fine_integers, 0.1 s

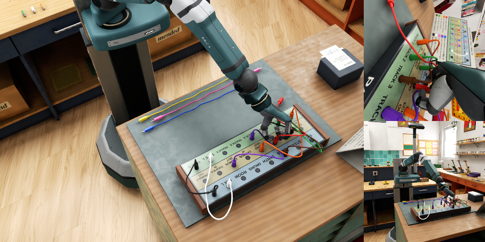R 721 329 80, 54 -28 -80, 36 93 -8, 5, tips 17 32 106, 18 60 107, 7 43 69. Base. Camera 1245 -136 1147, -56 16 -81, 38 92 -7
72117,32932,8003,4221,24783,-2535,453,1746,3212,10619,1815,6011,10717,664,4318,6939,0,0,0

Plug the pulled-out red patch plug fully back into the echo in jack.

72351,32930,9046,4284,24081,-1841,925,1761,3045,10647,1744,6486,10704,564,4518,7539,6,0,2
